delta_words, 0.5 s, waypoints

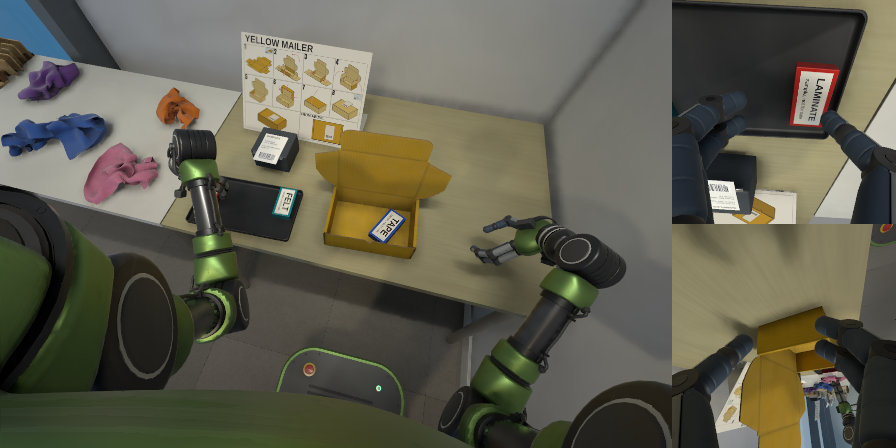R 362 669 326, -49 82 31, -54 0 -84, 55, tips 0 -37 146, 12 35 147, -12 35 147. L -360 713 511, 5 99 14, -97 1 26, 65, tips 0 42 145, 12 -41 147, -12 -40 147. Base. Camera 806, 0 87 49, 100 0 0

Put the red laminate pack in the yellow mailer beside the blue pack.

R right 0 open 1t500500500i500500500m500500500 L left 35 down 2 away 7 ccw 2 tipleft 1 open 1t500501500i500500500m500499500 B500500500
